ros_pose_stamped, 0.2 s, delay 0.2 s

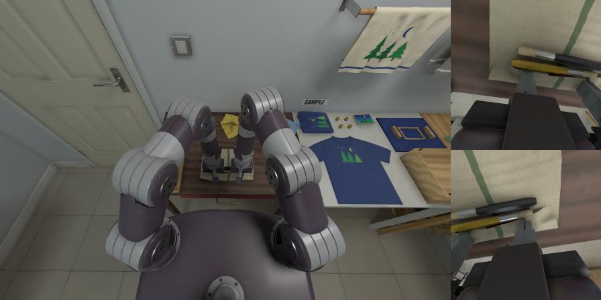R 382 -73 811, 1 -1 -100, -2 -100 1, 2. L 383 53 811, 2 0 -100, -1 -100 0, 0. Base. Head 0 57. Camera 12 0 1616, 54 0 -84, 0 -100 0
right_pose: {position: {x: 0.3815, y: -0.0727, z: 0.8111}, orientation: {x: 1.000, y: -0.010, z: 0.003, w: 0.005}}
right_gripper: {position: 0.0017}
left_pose: {position: {x: 0.3828, y: 0.0531, z: 0.8113}, orientation: {x: 1.000, y: -0.006, z: 0.008, w: 0.002}}
left_gripper: {position: 0.0000}
base: {forward: 0.0000, left: 0.0000, turn_left: 0.000}
head: {pan: 0.002, tilt: 1.001}

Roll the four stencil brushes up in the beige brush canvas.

right_pose: {position: {x: 0.3881, y: -0.0735, z: 0.8187}, orientation: {x: 1.000, y: -0.011, z: 0.002, w: 0.005}}
right_gripper: {position: 0.0000}
left_pose: {position: {x: 0.3909, y: 0.0532, z: 0.8194}, orientation: {x: 1.000, y: -0.006, z: 0.008, w: 0.002}}
base: {forward: 0.0000, left: 0.0001, turn_left: 0.000}
